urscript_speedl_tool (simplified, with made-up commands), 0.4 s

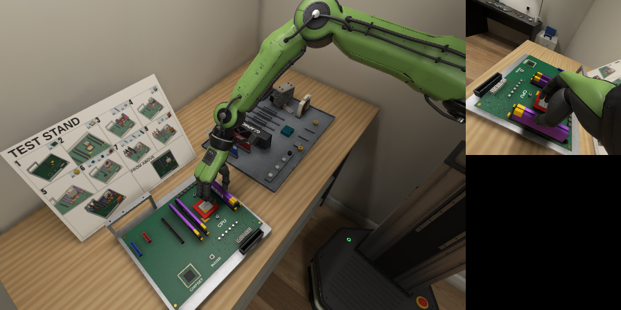R -46 655 393, 14 98 -15, -71 0 -70, 35, tips 15 22 124, 24 72 125, 7 72 125, -10 40 66. Base. Camera 730, 0 78 63, 100 0 0

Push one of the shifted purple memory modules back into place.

speedl(in_tool([0.001, -0.004, -0.002, 0.00, 0.02, -0.02]), a=5)
rq_move(160)
set_thumb([0.000, -0.002, -0.001])
set_index([0.000, 0.000, 0.000])
set_middle([0.000, 0.000, 0.000])
set_ring([0.000, 0.000, 0.000])
set_base([0.000, 0.000, 0.000])
